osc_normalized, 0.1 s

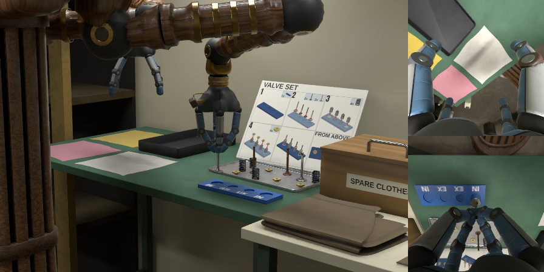R 507 -230 963, 0 0 -100, 71 70 0, 1, tips 0 -9 179, 10 0 179, 0 12 179, -11 0 179. L 586 199 1094, 0 0 -100, 0 -100 0, 195, tips 0 110 179, 110 0 179, 0 -110 179, -110 0 179. Base. Camera -951 -1441 1377, 74 64 -20, 66 -75 0

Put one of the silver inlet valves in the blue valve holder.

[-0.009, -0.001, -0.042, 0.000, 0.000, 0.000, 1.00, 0.000, 0.000, 0.000, 0.000, 0.000, 0.000, 0.000, 0.000, 0.000, 0.000, 0.000, 0.000, 0.002, 0.001, -0.001, 0.000, 0.000, 0.000, -1.00, 0.000, 0.000, 0.000, 0.000, 0.000, 0.000, 0.000, 0.000, 0.000, 0.000, 0.000, 0.000, 0.000, 0.000, 0.000]
